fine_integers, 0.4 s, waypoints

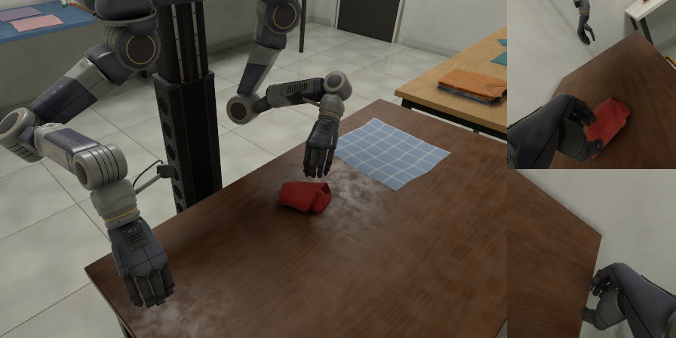R 465 -382 252, 0 0 -100, 100 0 0, 28, tips 15 25 124, 21 69 125, 4 68 125, -12 69 122, -28 71 109. L 334 132 207, 10 -17 -98, -49 85 -19, 31, tips 15 -24 125, 21 -70 125, 4 -70 126, -13 -70 122, -27 -72 109. Base. Camera 927 -499 835, -65 47 -59, 60 80 -1
46496,-38234,25245,22222,22184,-54,2808,1479,2538,12441,2128,6851,12490,363,6842,12491,-1214,6858,12185,-2751,7115,10947,33395,13244,20729,-8027,29693,-2883,3115,1517,-2354,12455,2114,-6956,12549,388,-6982,12558,-1265,-6995,12184,-2706,-7181,10920,0,0,0

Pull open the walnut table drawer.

46485,-38227,25253,22222,22185,-55,2843,1477,2549,12442,2125,6857,12488,370,6821,12460,-1212,6864,12182,-2810,7073,10935,36189,15256,24518,-11680,28832,-1361,3138,1539,-2369,12469,2115,-6915,12536,393,-6960,12584,-1262,-7004,12181,-2701,-7201,10920,1,-7,0
